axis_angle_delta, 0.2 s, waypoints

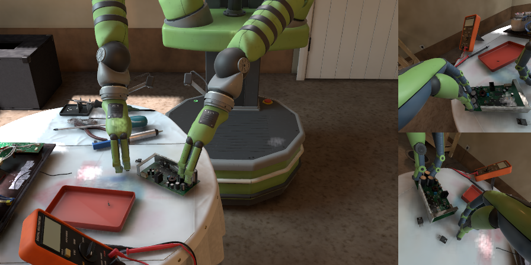R 797 -271 22, 2 -1 -100, 99 10 1, 12, tips 15 28 147, 23 54 144, 6 55 144. L 855 -108 46, 3 -23 -97, -98 20 -8, 24, tips 15 -19 147, 24 -55 146, 6 -61 143. Camera 1600 -34 604, -85 -6 -52, -6 100 -2

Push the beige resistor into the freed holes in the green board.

right position: 0.0 0.2 -0.8; rotation: 0.19 -0.07 -0.98 0.5; gripper: 1.2; thumb: 0.0 0.0 0.0; index: 0.0 0.0 0.0; middle: 0.0 0.1 -0.1
left position: -0.1 -0.1 0.0; rotation: 0.05 -0.88 0.48 0.2; gripper: 0.8; thumb: 0.6 -3.8 -0.3; index: -0.7 3.2 -1.7; middle: 0.0 1.3 -0.6
